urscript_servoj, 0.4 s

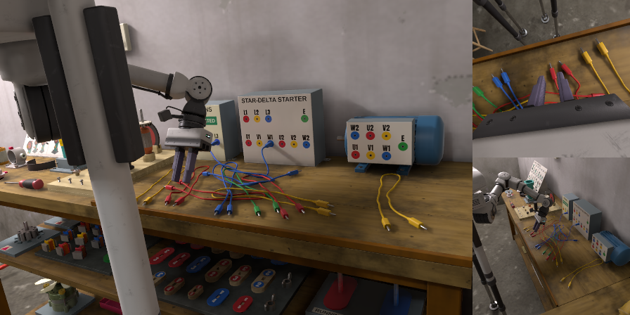R joints -45 106 106 118 60 88 -48, 554 -49 61, -47 15 -87, 30 96 1, 24. Torso joints 573. Base. Camera -287 -426 343, 93 26 -26, 24 -97 -11
servoj([-0.7810, 1.8436, 1.8492, 2.0652, 1.0463, 1.5422, -0.8428])
rq_move(200)
set_torso([0.573])
set_base([0.000, 0.000, 0.0000])

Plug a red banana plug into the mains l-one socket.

servoj([-0.8150, 1.8379, 1.8593, 2.0842, 1.0434, 1.5081, -0.8856])
set_base([0.000, 0.000, -0.0001])
